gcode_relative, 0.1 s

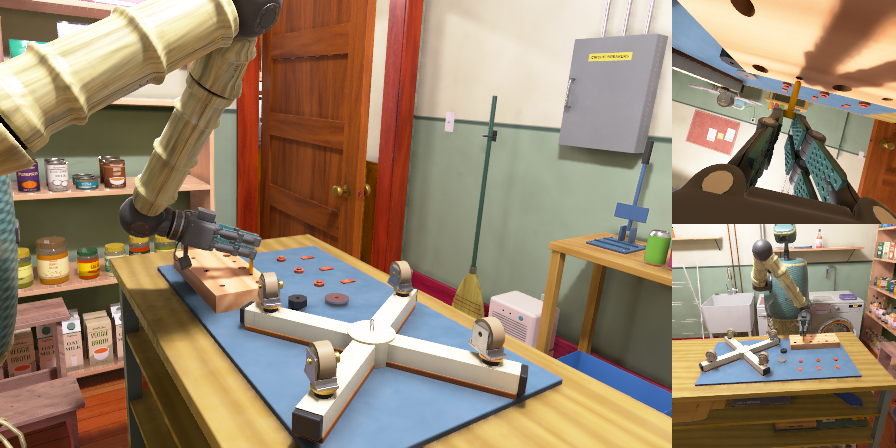R 628 56 122, 93 -17 -33, 19 98 0, 14. Base. Camera 205 -921 449, 54 81 -25, 84 -54 5

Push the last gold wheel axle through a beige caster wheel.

G91 G1 X3.0 Y-6.1 Z7.3 A0.1 B1.0 C-0.2 S0.4
